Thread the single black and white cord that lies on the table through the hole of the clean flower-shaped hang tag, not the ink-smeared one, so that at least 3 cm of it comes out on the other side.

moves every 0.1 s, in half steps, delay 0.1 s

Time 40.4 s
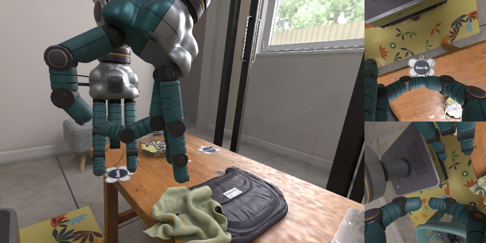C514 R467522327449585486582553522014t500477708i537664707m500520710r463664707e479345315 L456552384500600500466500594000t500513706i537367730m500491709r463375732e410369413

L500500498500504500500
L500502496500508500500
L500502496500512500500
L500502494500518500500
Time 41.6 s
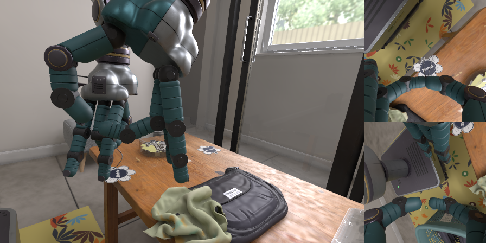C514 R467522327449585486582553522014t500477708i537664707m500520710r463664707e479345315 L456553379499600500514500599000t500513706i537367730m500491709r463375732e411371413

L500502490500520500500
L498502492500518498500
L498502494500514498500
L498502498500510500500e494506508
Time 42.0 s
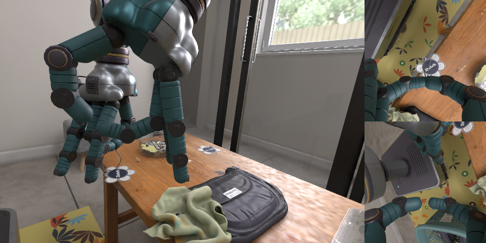C514 R467522327449585486582553522014t500477708i537664707m500520710r463664707e479345315 L456553377500600500530500595000t500513706i537367730m500491709r463375732e412371413

L498502498500506500500
L498502498500502500500
hold
hold
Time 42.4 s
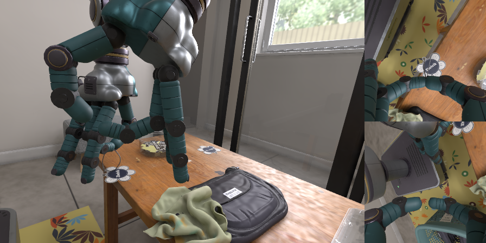C514 R467522327449585486582553522014t500477708i537664707m500520710r463664707e479345315 L456553377500600500534500594000t500513706i537367730m500491709r463375732e411372413

hold
hold
hold
hold
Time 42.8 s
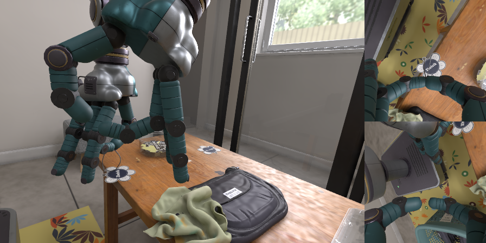C514 R467522327449585486582553522014t500477708i537664707m500520710r463664707e479345315 L456553377500600500534500594000t500513706i537367730m500491709r463375732e411372413

hold
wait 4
L498500500500502500500
hold
hold
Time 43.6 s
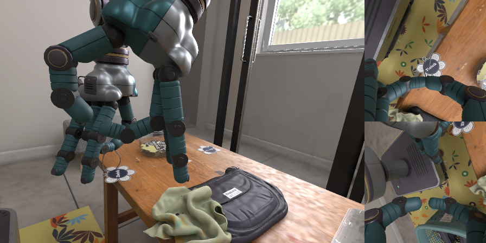C514 R467522327449585486582553522014t500477708i537664707m500520710r463664707e479345315 L456553377500600500534500594000t500513706i537367730m500491709r463375732e411372413

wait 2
L498502498
hold
L498502496
L498502496
L498504496
hold
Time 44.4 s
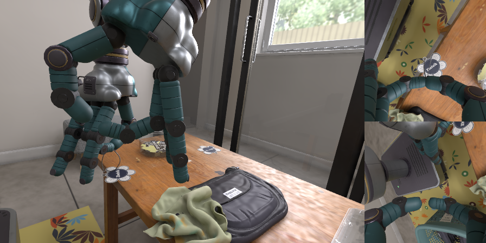C514 R467522327449585486582553522014t500477708i537664707m500520710r463664707e479345315 L456554376500600500534500594000t500513706i537367730m500491709r463375732e412372413

L498502498
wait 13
L498502498
hold
L498500498
L498500498
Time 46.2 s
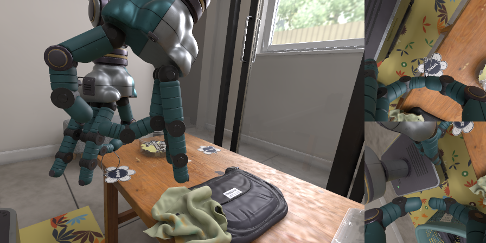C514 R467522327449585486582553522014t500477708i537664707m500520710r463664707e479345315 L456554376500600500534500594000t500513706i537367730m500491709r463375732e412372412

hold
L498502498
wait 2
L500504498
L500506498
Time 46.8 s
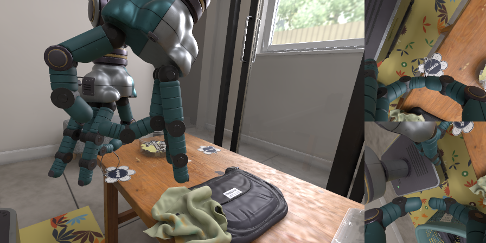C514 R467522327449585486582553522014t500477708i537664707m500520710r463664707e479345315 L456554376500600500534500594000t500513706i537367730m500491709r463375732e412372412

L500508500
L500508500
L502508500
L502506500
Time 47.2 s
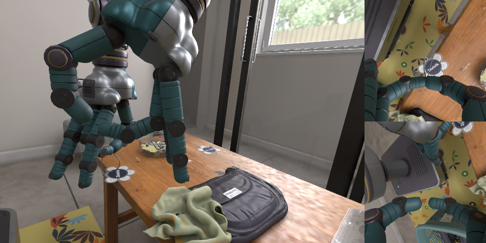C514 R467522327449585486582553522014t500477708i537664707m500520710r463664707e479345315 L456555375499600500534500594000t500513706i537367730m500491709r463375732e413374412

L502506498
L500506498
L500506500
L500506500
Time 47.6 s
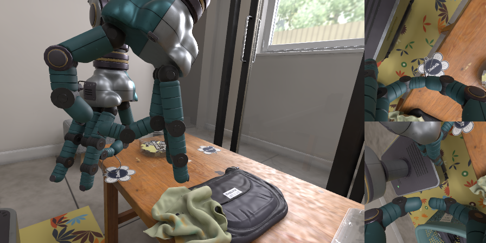C514 R467522327449585486582553522014t500477708i537664707m500520710r463664707e479345315 L457557375499600500534500594000t500513706i537367730m500491709r463375732e413375412

hold
L498502498
hold
hold
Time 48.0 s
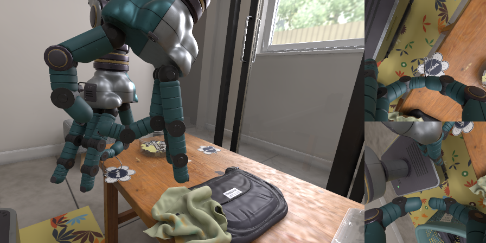C514 R467522327449585486582553522014t500477708i537664707m500520710r463664707e479345315 L457557375499600500534500594000t500513706i537367730m500491709r463375732e414375412

hold
L500504500
L502508500
L504514498
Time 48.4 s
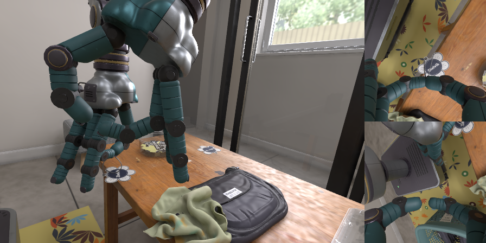C514 R467522327449585486582553522014t500477708i537664707m500520710r463664707e479345315 L457558375500600500534500594000t500513706i537367730m500491709r463375732e414376411

L504518498
L506520498
L506520498
L502520498
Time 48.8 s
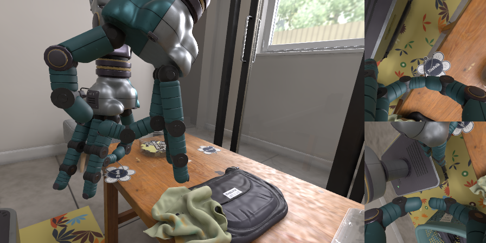C514 R467522327449585486582553522014t500477708i537664707m500520710r463664707e479345315 L458562375499600500534500594000t500513706i537367730m500491709r463375732e415379411

L502520500
L500520502
L496520502
L490516502
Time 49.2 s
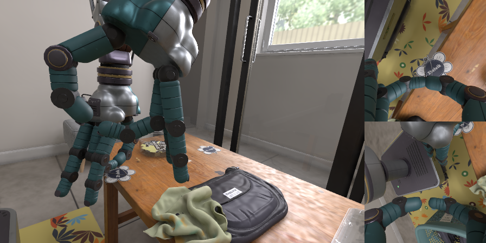C514 R467522327449585486582553522014t500477708i537664707m500520710r463664707e479345315 L459566375499600500534500594000t500513706i537367730m500491709r463375732e416383410

L488512505
L488506505
L490504502
hold
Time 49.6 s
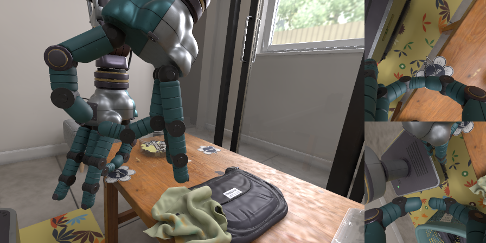C514 R467522327449585486582553522014t500477708i537664707m500520710r463664707e479345315 L457568376500600500534500594000t500513706i537367730m500491709r463375732e416384410

hold
L498500500
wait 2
Lt500490494i500493496
Lt500497497i500482488m500507494r500490495
Lt500512502i500474482m500489500r500475486
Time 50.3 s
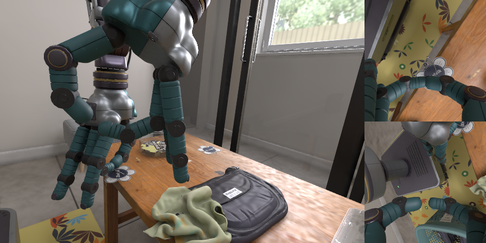C514 R467522327449585486582553522014t500477708i537664707m500520710r463664707e479345315 L456568376500600500534500594000t500513706i537365729m500491709r463375732e416384410

Lt500517502i500482487m500477502r500470482
Lt500519504m500475503r500474482
Lt500516502i500494495m500483502r500482486
Li500493494
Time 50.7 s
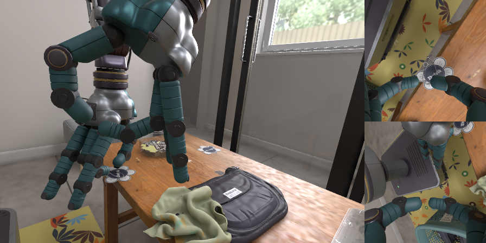C514 R467522327449585486582553522014t500477708i537664707m500520710r463664707e479345315 L456568376500600500534500594031t500529709i537345715m500470711r463344713e416384410

Li500494494
Lt500502499i500494494r500498498
Li500494494
Li500496497
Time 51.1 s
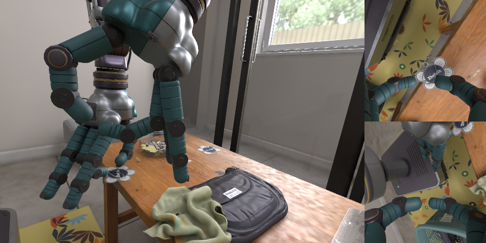C514 R467522327449585486582553522014t500477708i537664707m500520710r463664707e479345315 L456568376500600500534500594042t500536708i537344713m500466711r463336707e416384410

Li500492493
Li500494494
L498496500i500496496
L498488500
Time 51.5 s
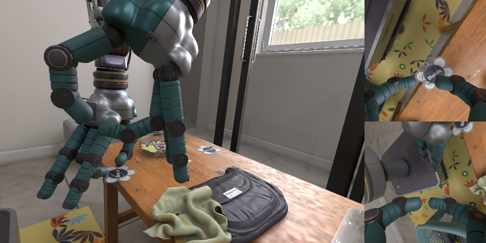C514 R467522327449585486582553522014t500477708i537664707m500520710r463664707e479345315 L456568376500600500534500594042t500536708i537338708m500466711r463336706e416384410

L498474500
L496462502e485470513
L492442508e475456519
L487428515
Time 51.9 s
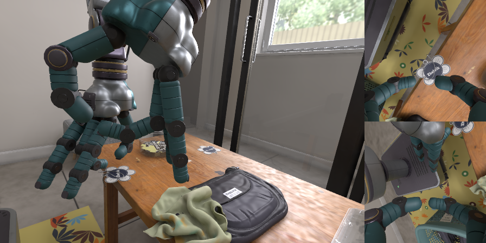C514 R467522327448585486582553522014t500477708i537664707m500520710r463664707e479345315 L456561376500600500534500594042t500536708i537336707m500466711r463336706e415379411

R498500500 L483414519
L481406521
L479412523
L481426521
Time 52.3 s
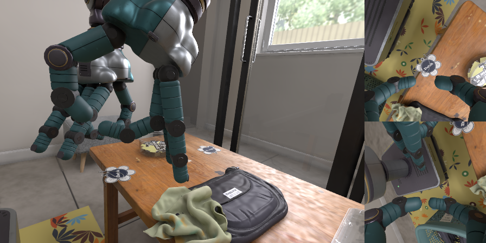C514 R467522327448585486582553522014t500477708i537664707m500520710r463664707e479346315 L453544380501600500535499594042t500536708i537336707m500466711r463336706e406362415

L487450515
L492470508
L494488504
hold
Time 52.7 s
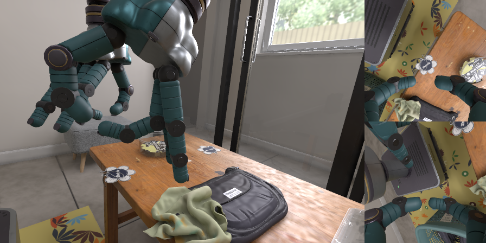C514 R467522327448585486582553522014t500477708i537664707m500520710r463664707e479346315 L450531383500600500535500594042t500536708i537336707m500466711r463336706e399352417

L498502500
hold
hold
hold
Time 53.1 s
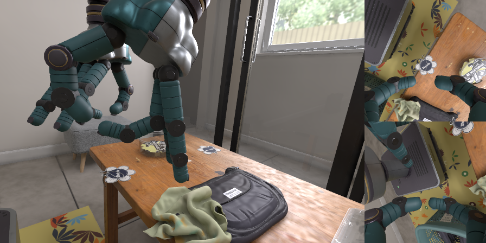C514 R467522327449585486582553522014t500477708i537664707m500520710r463664707e479345315 L450531383500600500534500594042t500536708i537336707m500466711r463336706e398352417

hold
hold
hold
hold
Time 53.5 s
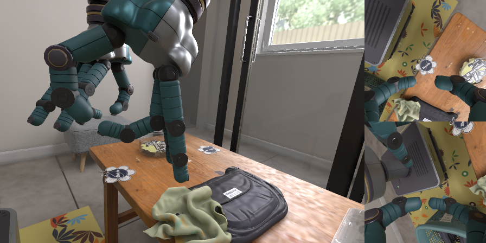C514 R467522327449585486582553522014t500477708i537664707m500520710r463664707e479345315 L450531383500600500534500594042t500536708i537336707m500466711r463336706e398352417

hold
hold
hold
hold
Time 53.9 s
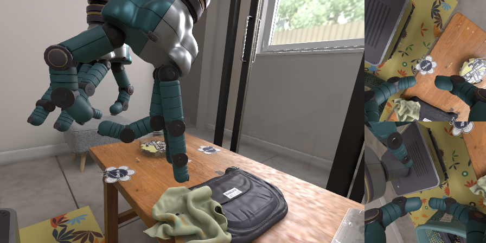C514 R467522327449585486582553522014t500477708i537664707m500520710r463664707e479345315 L450531383500600500534500594042t500536708i537336707m500466711r463336706e398352417

done
